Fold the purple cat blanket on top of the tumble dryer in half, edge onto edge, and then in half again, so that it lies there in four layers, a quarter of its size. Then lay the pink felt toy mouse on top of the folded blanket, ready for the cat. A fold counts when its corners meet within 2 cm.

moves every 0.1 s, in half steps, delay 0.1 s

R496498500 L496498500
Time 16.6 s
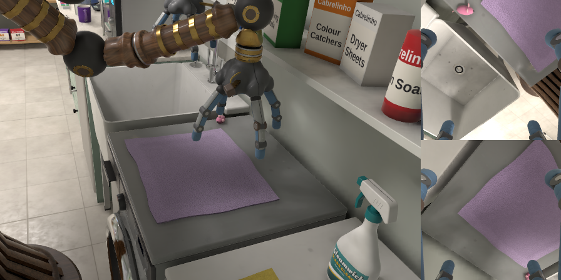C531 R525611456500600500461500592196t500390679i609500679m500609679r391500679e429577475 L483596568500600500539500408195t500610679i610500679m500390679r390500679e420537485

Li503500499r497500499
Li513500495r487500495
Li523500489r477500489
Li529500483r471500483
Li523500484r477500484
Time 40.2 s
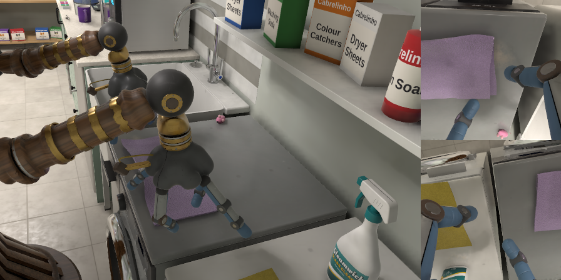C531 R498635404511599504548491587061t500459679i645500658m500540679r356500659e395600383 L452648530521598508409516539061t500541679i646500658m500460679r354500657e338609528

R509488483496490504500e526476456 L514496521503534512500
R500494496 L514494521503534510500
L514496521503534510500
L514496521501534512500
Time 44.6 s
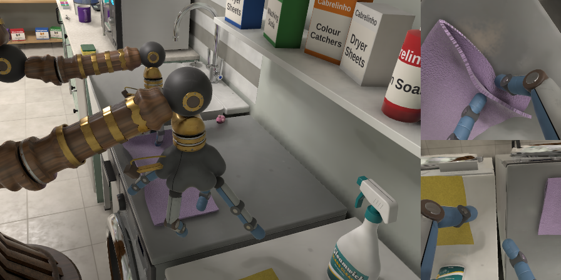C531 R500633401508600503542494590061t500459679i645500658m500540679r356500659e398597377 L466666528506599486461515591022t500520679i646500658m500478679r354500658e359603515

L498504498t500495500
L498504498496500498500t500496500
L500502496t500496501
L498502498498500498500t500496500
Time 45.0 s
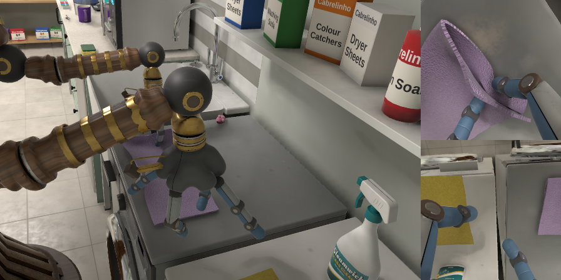C531 R500633401508600503542494590061t500459679i645500658m500540679r356500659e398597377 L466666528507598484461517590017t500514679i646500658m500478678r354500658e359603516

Lt500495500
Lt500495500
Lt500495500
L498502500t500495500
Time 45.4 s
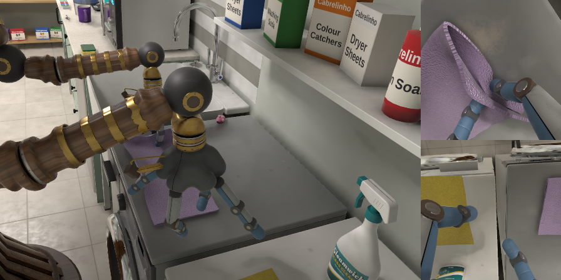C531 R500633401508600503542494590061t500459679i645500658m500540679r356500659e398597377 L466666527508598484461518590012t500509679i646500658m500477678r354500658e359603516

Lt500494500
Lt500494501
Lt500491495i498500502m500511495r502500501
Lt500484488i493500506m500525487r505500504
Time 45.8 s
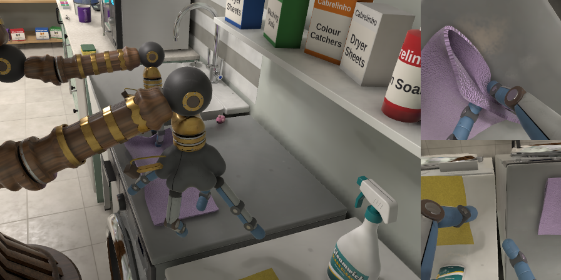C531 R500633401508600503542494590061t500459679i645500658m500540679r356500659e398597377 L466666528508598484461518590008t500503680i646500658m500475679r355500658e359603516

Lt500477480m500536477r508500506
Lt500478483i492500506m500532480r508500506
Li492500506r508500506
L498492500i492500506m500530481r508500506
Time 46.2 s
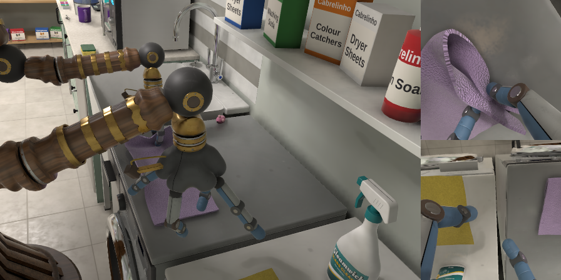C531 R500633400508600503542494590061t500459679i645500658m500540679r356500659e398597377 L466666527508598484461518590003t500503678i636500665m500481676r364500665e359603516

L498476498i492500505r508500505
L500458496i492500505r508500505
L501444492502500502500i492500505r508500505
L505438486i492500505r508500505
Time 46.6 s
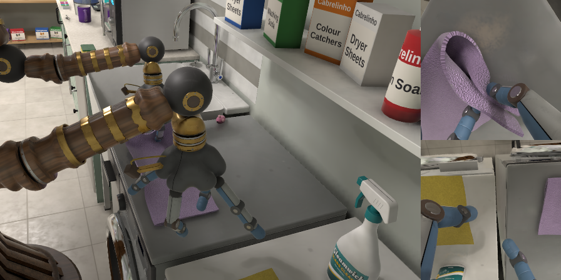C531 R500633401508600503542494590061t500459679i645500658m500540679r356500659e398597377 L466659526507598484461517590002t500503678i627500672m500481676r373500671e360603515

L508434479506500503500i493500504r509500504
L510438475508500503500r507500504
L510444473508500503500r506500503e533482467
L508458477508500503500i498500501
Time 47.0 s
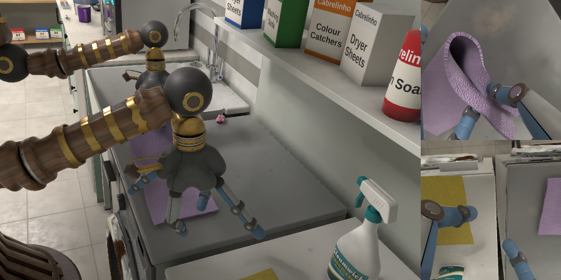C531 R500633401508600503542494590061t500459679i645500658m500540679r356500659e398597377 L469644520505599490460511591002t500503678i620500676m500481676r383500677e365600510

L503476486
L498492498502500502500
Li499500500
hold
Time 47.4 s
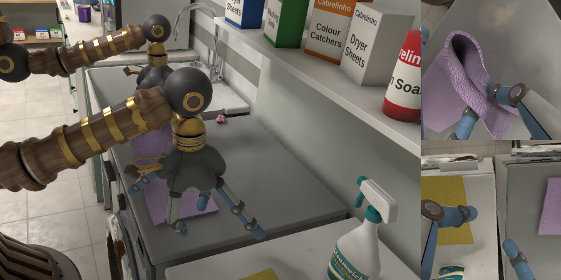C531 R500633401508600503542494590061t500459679i645500658m500540679r356500659e398597377 L469643519504600492460509591002t500503678i618500676m500481676r384500677e367599508

Li499500500
Li497500501
L498500500
hold
L498500500
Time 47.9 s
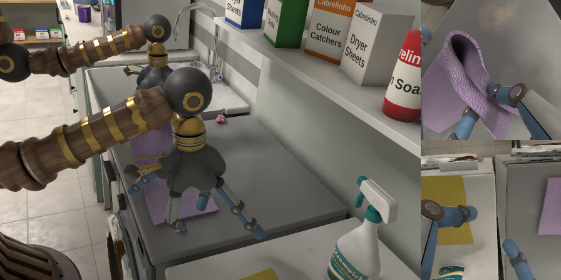C531 R500633401508600503542494590061t500459679i645500658m500540679r356500659e398597377 L469643519504600492460509591002t500503678i615500677m500481676r384500677e367599508

hold
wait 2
L508486477502500500500
L518474452504500502500
L526466433506500503500
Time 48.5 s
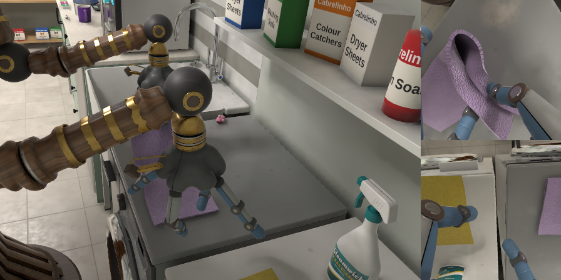C531 R500633401508600503542494590061t500459679i645500658m500540679r356500659e398597377 L472640514503600493460508591002t500503678i615500677m500481676r384500677e369597505

L530464427506500503500
L532464425506500501500
L530468425504500502500e538462455
L530478423504500502500e536460453
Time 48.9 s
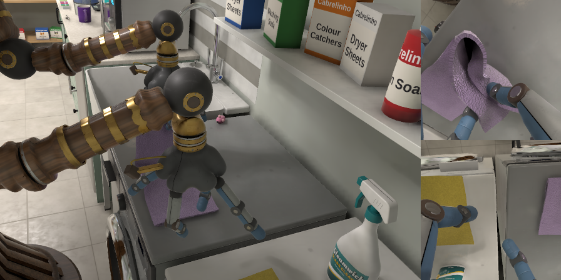C531 R500633400508600503542494590061t500459679i645500658m500540679r356500659e398597377 L479633498501600497460503592002t500503678i615500677m500481676r384500677e377590496

L531490421504500502500e535462459
L532506423e533466465
L532520425e529466469
L530532427
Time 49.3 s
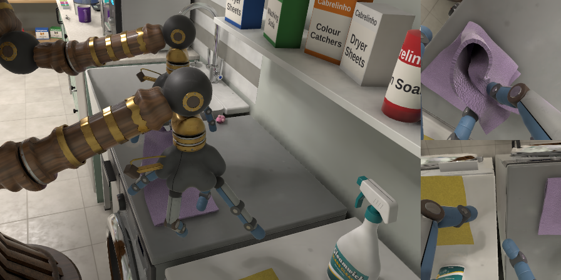C531 R500633401508600503542494590061t500459679i645500658m500540679r356500659e398597377 L486635481499600500460500592002t500503678i615500677m500481676r384500677e384583488

L526542432500500498500
L525550438
L523554442
L520554448
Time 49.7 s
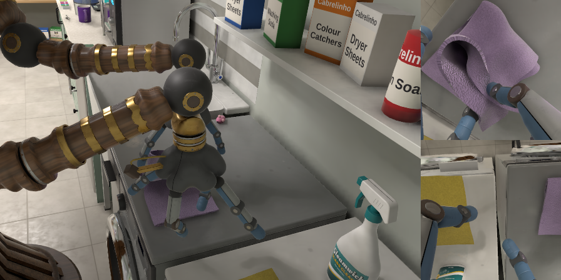C531 R500633401508600503542494590061t500459679i645500658m500540679r356500659e398597377 L493646467499600500460499592002t500503678i615500677m500481676r384500677e390576485

L516552456
L511544467
L508532477
L503518490
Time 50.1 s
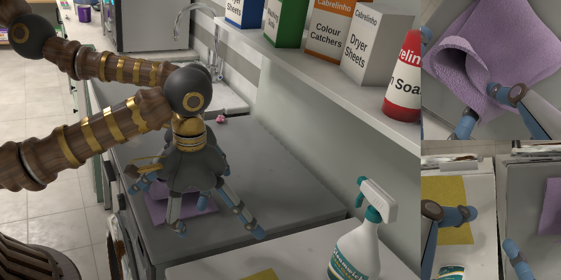C531 R500633401508600503542494590061t500459679i645500658m500540679r356500659e398597377 L496656458499600500460499592002t500503678i615500677m500481676r384500677e396571484

hold
hold
hold
hold
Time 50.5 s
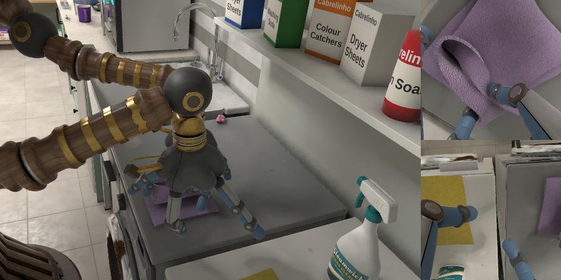C531 R500633401508600503542494590061t500459679i645500658m500540679r356500659e398597377 L496656458500600500460500592002t500503678i615500677m500481676r384500677e396571484

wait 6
L496496500t500483487i503500499m500526484r497500499
L498494498t500503496i515500492m500509494r486500492
L500494496t500525501i524500486m500489501r476500486
L500494496t500530501i522500486m500481503r481500488
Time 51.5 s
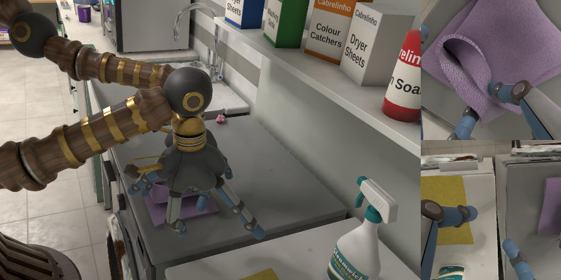C531 R500633401508600503542494590061t500459679i645500658m500540679r356500659e398597377 L497656457500600500460500592010t500511677i629500670m500482675r371500670e396570484

L498496498t500527502i516500488m500478505r485500489
L498496498i509500492m500488503r492500493
L498494498t500505500m500496501r490500491
L500494496r495500496
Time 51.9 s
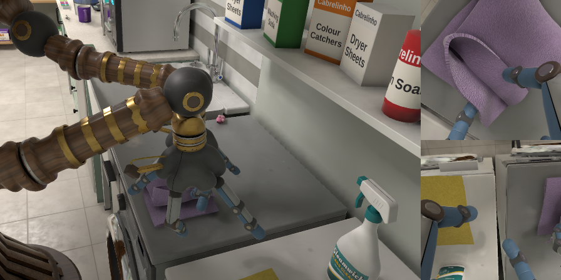C531 R500633401508600503542494590061t500459679i645500658m500540679r356500659e398597377 L497655457500600500460500592056t500538679i645500658m500462679r358500661e397570484

Lt500499500r495500496
L498492498
L498474496r498500498
L498452496
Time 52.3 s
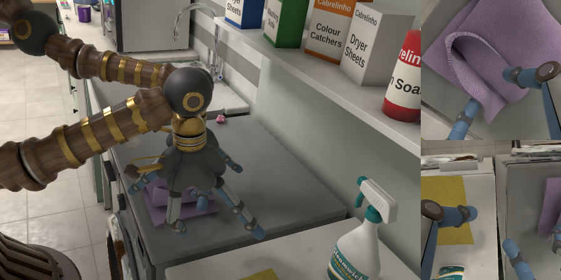C531 R500633401508600503542494590061t500459679i645500658m500540679r356500659e398597377 L497653456500600500460500592055t500537679i646500657m500463679r355500659e397569483

L498432496502500498500e496490480
L498424496502500496500
L498426496501500494500
L496438500503500494500
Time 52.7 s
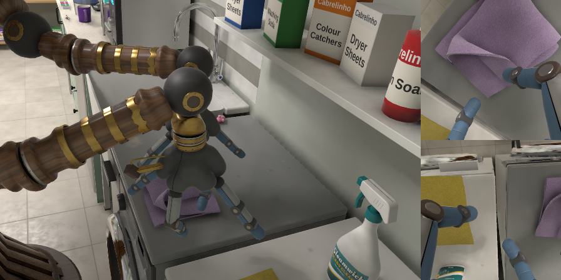C531 R500633401508600503542494590061t500459679i645500658m500540679r356500659e398597377 L498638455504600500460501592055t500537679i646500657m500463679r356500659e393570479

L496464500
L498488502
hold
hold
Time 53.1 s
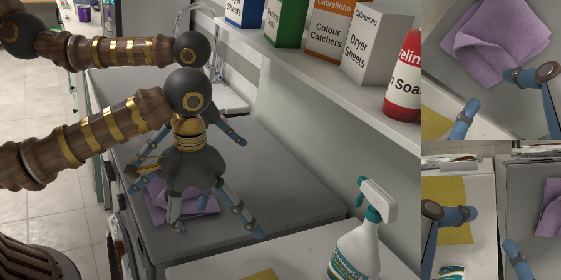C531 R500633401508600503542494590061t500459679i645500658m500540679r356500659e398597377 L498634455505600502460500592055t500537679i646500657m500463679r356500659e393570479

hold
hold
hold
L494496503
hold
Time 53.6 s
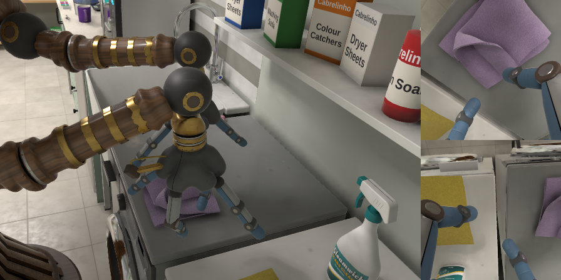C531 R500633401508600503542494590061t500459679i645500658m500540679r356500659e398597377 L498633455505600502460500592055t500537679i646500657m500463679r356500659e393570479

hold
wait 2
Rt500504500m500495500r498500498 L496498522
Rt500510500m500490500 L492498547
Rt500511500m500488500 L490500565500498498500
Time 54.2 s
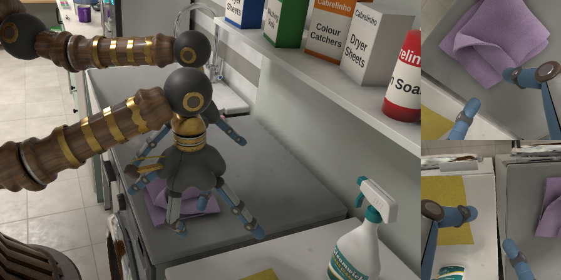C531 R500633400508600503542494590053t500464679i645500658m500536679r356500660e398597377 L497633459505600502460500592055t500537679i646500657m500463679r356500660e391572481

Rt500512500m500489500 L486500575
Rt500505498i499500501m500491496r498500498 L486502590e488526527
R496498504t500501500i501500500m500498499r497500497 L484500598502498500500r497500497e490524529
R492500519500506500500t500502500m500497499r497500497e504496496 L485500602e491524533
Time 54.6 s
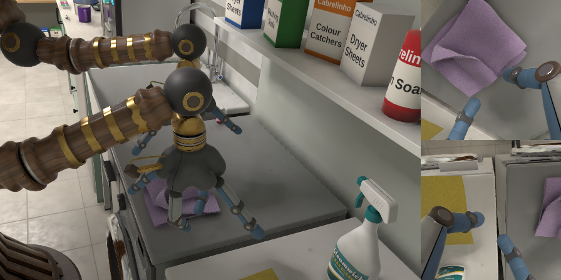C531 R500633401508600503542494590031t500474678i645500658m500525677r357500660e398597377 L495634475506600502459501591055t500537679i646500657m500463679r356500659e387579487

R485502539500514502500t500511496i496500504m500486494r500500499e503496492 L485502604502498500500
R479506558500520502500t500501500i499500500m500501501r497500497e507494489 L485502604502498500500
R474506572500524504500t500502499i499500501m500497499r497500497e511492489 L485500604
R471508583502528504500t500507497i498500502m500491496r498500499e517490488 L485500602500498498500
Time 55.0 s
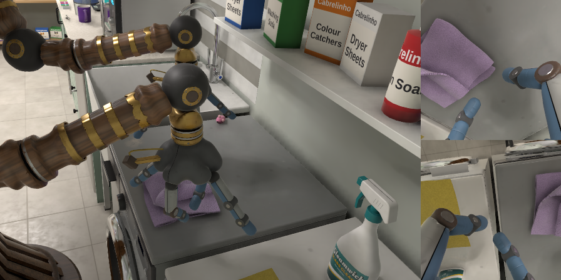C531 R496635412506600502555495583024t500477677i643500661m500521676r359500662e399597376 L492634501506600503458500591055t500537679i646500657m500463679r356500660e385585495

R470510593502530504500t500500501i503500497m500499500r495500496e525486486 L485502602
R468510595500532504500t500495503m500507504e535482485 L485502602502498500500
R466510597500532504500i503500497r496500496e541482490 L485502604502496500500
R468514597502532504500i502500498e537494511 L485502602
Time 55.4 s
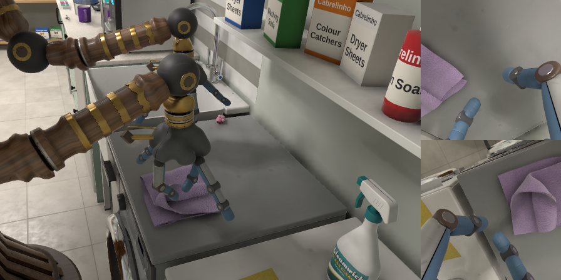C531 R490637433504600501574497568027t500476679i645500658m500522678r355500659e405593373 L489635523507600503456501590055t500537679i646500657m500463679r356500660e384589503

R468520595502530504500e522512544 L484500600
R470526593502528504500 L486500592502498498500
R469532589502526504500 L487500581
R472534577500522502500 L488500567
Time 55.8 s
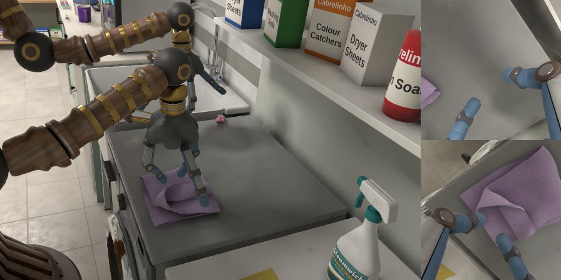C531 R485642451501600501586498552030t500475679i646500657m500525679r354500657e407598385 L487635541508600503456501590055t500537679i646500657m500463679r356500660e384591511

R477534564500518500500 L491498553
R482528550500514500500 L494498529
R485522537500510500500 L497498508500498500500
R492510521
